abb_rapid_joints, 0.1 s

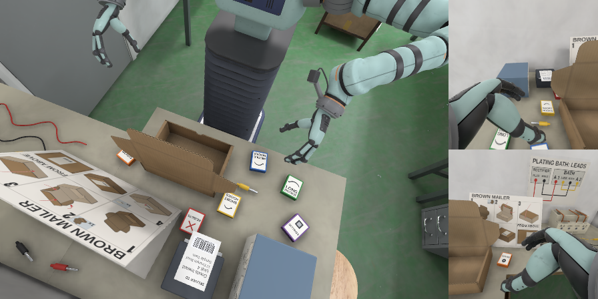R joints 93 100 -88 135 -140 48 -73, 471 -236 1088, 27 58 -77, 91 -42 0, 70, tips 13 -2 104, 18 81 105, 3 80 105. L joints 78 90 -77 125 -146 47 -74, 517 237 1049, 27 -58 -77, -91 -42 0, 70, tips 13 2 104, 18 -81 105, 3 -80 105. Torso joints 261. Base. Camera 832 139 1552, -43 -7 -90, -36 93 10
T_ROB_R: MoveAbsJ [93.5,99.8,-87.9,135.4,-140.5,47.8,-73.1], vmax, fine, tool0;
T_ROB_R: g_MoveTo 69.5;
T_ROB_R: Set_thumb [12.7,-1.7,104.5];
T_ROB_R: Set_index [17.7,80.6,105.5];
T_ROB_R: Set_middle [3.4,80.3,105.2];
T_ROB_L: MoveAbsJ [78.3,90.3,-77.1,125.5,-145.6,47.0,-73.9], vmax, fine, tool0;
T_ROB_L: g_MoveTo 69.7;
T_ROB_L: Set_thumb [12.8,1.7,104.5];
T_ROB_L: Set_index [17.7,-80.8,105.4];
T_ROB_L: Set_middle [3.5,-80.4,105.2];
Set_torso [260.9];
Set_base [0.0,0.0,0.0];

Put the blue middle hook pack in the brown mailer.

T_ROB_R: MoveAbsJ [92.6,98.4,-88.2,134.0,-141.5,47.3,-72.8], vmax, fine, tool0;
T_ROB_R: g_MoveTo 70.9;
T_ROB_R: Set_thumb [12.7,-3.8,104.4];
T_ROB_R: Set_index [17.7,82.6,105.5];
T_ROB_R: Set_middle [3.4,82.4,105.2];
T_ROB_L: MoveAbsJ [78.4,89.8,-76.8,126.4,-147.8,50.3,-72.0], vmax, fine, tool0;
T_ROB_L: Set_thumb [12.8,1.8,104.4];
T_ROB_L: Set_index [17.7,-80.9,105.4];
T_ROB_L: Set_middle [3.5,-80.6,105.3];
Set_base [0.0,0.1,0.0];
